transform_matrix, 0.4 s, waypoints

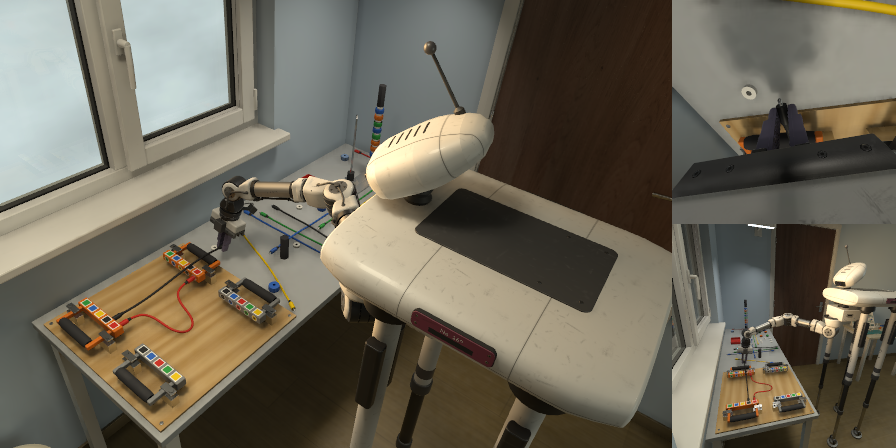R 872 -144 56, 13 19 -97, -99 2 -13, 13. Base. Camera -152 743 1155, 44 -67 -60, -80 -60 7
matrix: 0.009 -0.991 0.132 0.872 -0.982 0.015 0.186 -0.144 -0.186 -0.131 -0.974 0.056; gripper: 0.013
base: 0.000 0.000 0.000

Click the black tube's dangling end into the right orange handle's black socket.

matrix: 0.001 -0.991 0.135 0.872 -0.992 0.016 0.127 -0.134 -0.128 -0.134 -0.983 0.070; gripper: 0.000
